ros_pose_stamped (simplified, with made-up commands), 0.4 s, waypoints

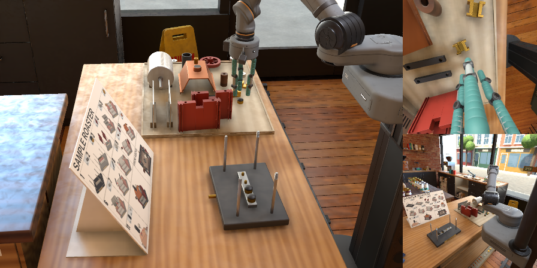R 419 -296 60, 0 0 -100, -87 -49 0, 38. Base. Camera 740 1237 877, -10 -83 -54, -99 11 2
pose: {position: {x: 0.4189, y: -0.2964, z: 0.0602}, orientation: {x: -0.864, y: 0.503, z: 0.001, w: 0.002}}
gripper: {position: 0.0379}
base: {forward: 0.0000, left: 0.0000, turn_left: 0.000}

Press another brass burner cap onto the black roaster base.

pose: {position: {x: 0.4189, y: -0.2963, z: 0.0283}, orientation: {x: -0.864, y: 0.503, z: 0.001, w: 0.002}}
